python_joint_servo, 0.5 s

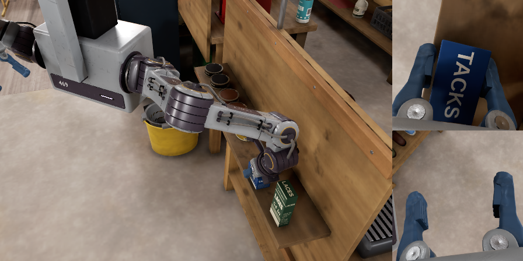R joints 145 58 87 134 41 -43 114, 244 -66 269, 7 69 -72, 99 1 11, 72. L joints 118 37 -85 95 -61 -50 -8, 59 535 22, -39 -32 -87, -64 77 0, 45. Torso joints 674. Base. Camera 676 635 738, -66 -31 -68, -42 91 0
right.servo_j([2.527, 1.016, 1.516, 2.333, 0.710, -0.754, 1.990])
right.gripper.move(0.072)
left.servo_j([2.052, 0.654, -1.479, 1.654, -1.065, -0.865, -0.145])
left.gripper.move(0.045)
torso.move(0.674)
base.move(0.000, 0.000, 0.000)

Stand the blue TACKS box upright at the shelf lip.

left.servo_j([2.062, 0.632, -1.510, 1.679, -1.074, -0.851, -0.167])
left.gripper.move(0.060)
